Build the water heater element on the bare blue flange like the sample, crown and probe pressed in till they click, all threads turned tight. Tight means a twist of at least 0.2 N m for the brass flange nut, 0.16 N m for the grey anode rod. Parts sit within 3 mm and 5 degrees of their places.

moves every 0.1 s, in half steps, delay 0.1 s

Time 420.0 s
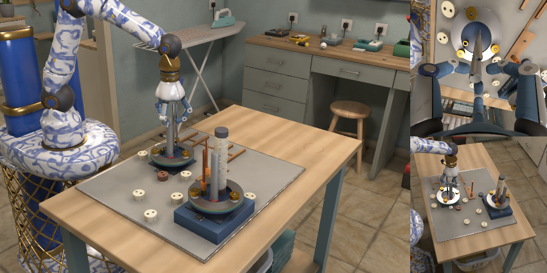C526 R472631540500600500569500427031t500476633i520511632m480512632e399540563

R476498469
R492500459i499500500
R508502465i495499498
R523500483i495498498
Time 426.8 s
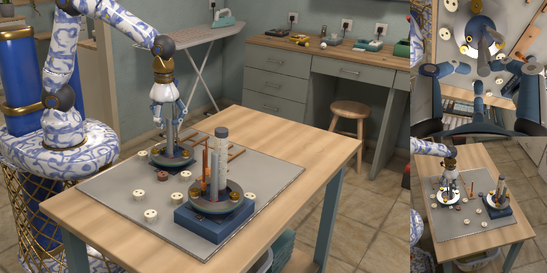C526 R468632534500600500568500427033t500477632i523512633m479512632e398540563

R528500510i498499499
R524500531i500499500
R509498539
R501500545
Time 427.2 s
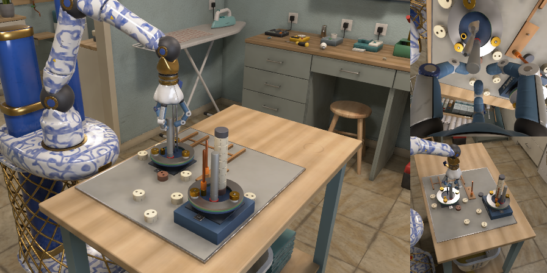C526 R471632534499600500568500427031t500476633i520512632m479512632e400541563

R482502519
R468498488
R476498469
R491500461i498500500
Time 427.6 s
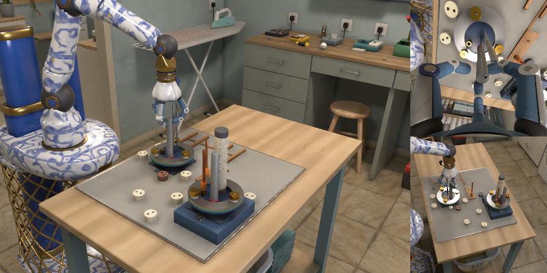C526 R468632539501600500568500427033t500477633i524512633m479512632e396539564

R507502464
R523500483i494499498
R529500512i498500499
R524500531
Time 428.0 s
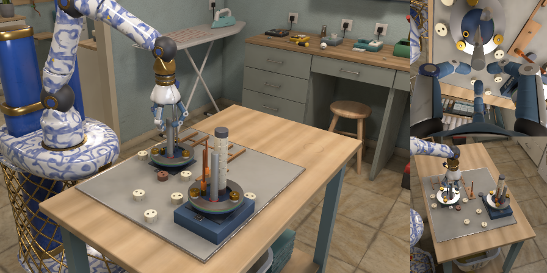C526 R470632533500600500568500427031t500477632i520512633m479512632e400541562

R509498539
R501500545i501500500
R482502519
R468498488
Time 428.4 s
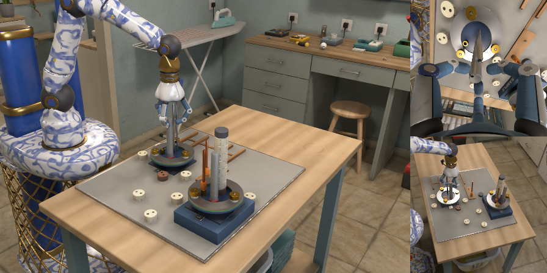C526 R471632541500600500568500427031t500476633i520512632m479512632e398540564

R476498469
R491500461
R508500465i494499499
R523500483i494498498
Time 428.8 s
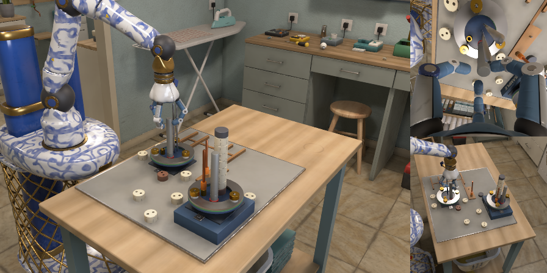C526 R467632535500600500568500427034t500477632i524514634m479512632e396540563

R528502510i498499499
R522500529
R506494534i501500500
R499494536
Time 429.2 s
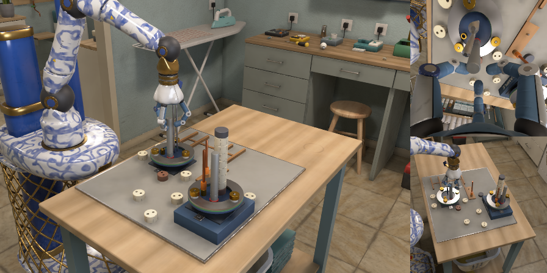C526 R471632534499600500568500426031t500476633i519512632m479512632e400541562

R494496516
hold
hold
hold
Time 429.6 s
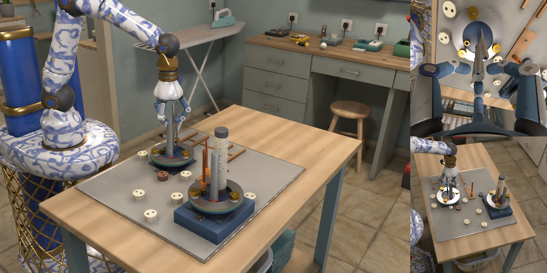C526 R470631539500600500568500427031t500477633i520512632m479512632e398540564

R486504501
R476508498
R481504479
R493502462
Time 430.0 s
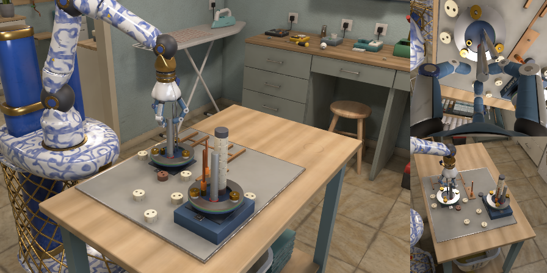C526 R468632539500600500568500427032t500477632i522513633m479512632e396539564

R507502467i495498499
R523500485i495498499
R528500510i498499500
R522500529
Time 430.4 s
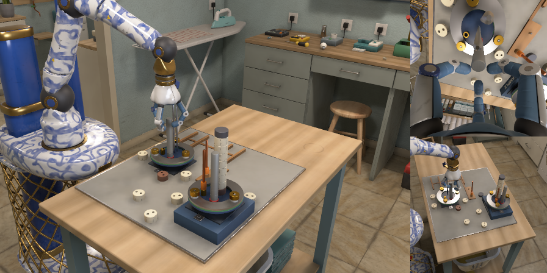C526 R470632533500600500568500427031t500477632i520512633m479512632e399541562

R510498540500500500500i501500500
R503500547
R482500519
R466498487
